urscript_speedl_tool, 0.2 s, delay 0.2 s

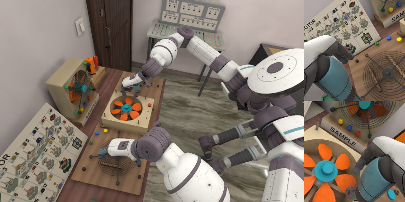R -54 746 696, 1 100 0, -99 1 15, 20, tips 21 30 153, 23 86 155, 9 55 93. L -52 679 274, 0 100 0, 98 0 -18, 119, tips 22 14 152, 30 -130 154, 6 -130 154. Base. Camera 1697, 8 74 66, 99 -11 0

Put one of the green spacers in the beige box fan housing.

speedl(in_tool([-0.001, 0.005, 0.057, -0.02, -0.02, 0.02]), a=5) # right
rq_move(212) # right
set_thumb([0.000, 0.000, 0.000]) # right
set_index([0.000, 0.000, 0.000]) # right
set_middle([0.000, 0.000, 0.000]) # right
speedl(in_tool([0.000, 0.000, 0.000, 0.00, 0.00, 0.00]), a=5) # left
rq_move(0) # left
set_thumb([0.000, 0.000, 0.000]) # left
set_index([0.000, 0.000, 0.000]) # left
set_middle([0.000, 0.000, 0.000]) # left
set_base([0.000, 0.000, 0.00])
